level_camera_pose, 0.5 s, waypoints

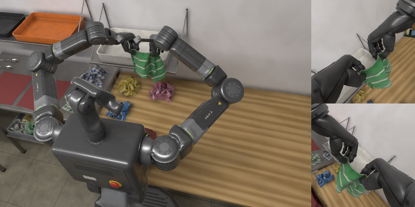R -91 781 911, -22 97 10, -10 -12 99, 0, tips 17 45 122, 20 60 126, 4 59 125, -13 54 122, -28 56 109. L -177 781 932, 23 97 -2, -56 12 -82, 0, tips 15 -46 121, 21 -59 125, 4 -57 124, -12 -55 122, -28 -56 109. Base. Camera 1293, -8 78 63, 99 10 0
R477695478478597510490488599000t500500500i500500500m500500500r500500500l500500500 L456695483523597498444512418000t500500500i500500500m500500500r500500500l500500500 B500500500

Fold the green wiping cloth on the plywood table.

R477695478478597510491488599000t500513495i500488496m500496498r500501499 L455695483523597498444512418000t502489495i500510496m501502499
